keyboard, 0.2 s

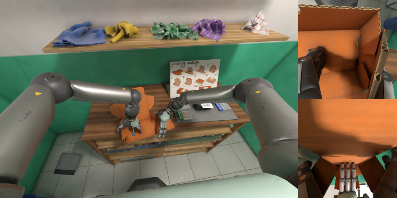R 29 694 379, -65 71 -26, 40 4 -92, 126, tips 0 -96 131, 23 103 128, 0 91 135, -23 104 128. L -129 674 329, -19 98 -4, -96 -19 -21, 123, tips 0 71 145, 23 -69 146, 0 -69 147, -23 -68 147. Base. Head -7 48. Camera 1507, 0 74 67, 100 0 0

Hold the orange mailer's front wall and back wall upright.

R> d1 r8 thumb 0 5 4 middle 0 -7 4 L> x1 thumb 0 -1 0 ring 0 -1 0
